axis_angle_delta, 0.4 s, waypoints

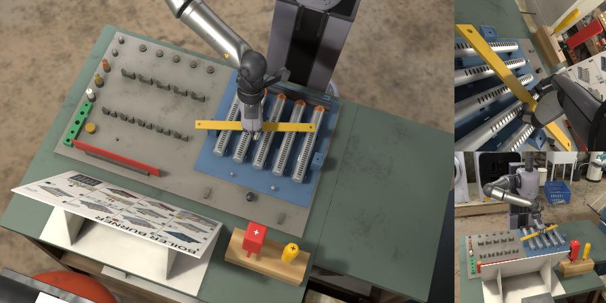R 475 -39 94, -18 -4 -98, 93 33 -19, 9, tips 15 24 90, 15 54 92, 6 37 53, -8 36 47. Base. Camera 1071 61 1344, -37 -11 -92, -33 94 3

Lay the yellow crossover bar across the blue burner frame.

position: 0.6 3.9 -1.2; rotation: -0.11 0.09 -0.99 18.6; gripper: 0.0; thumb: 0.1 0.9 -0.4; index: 0.2 -0.9 -0.5; middle: 0.0 0.0 0.1; ring: 0.0 0.0 0.0
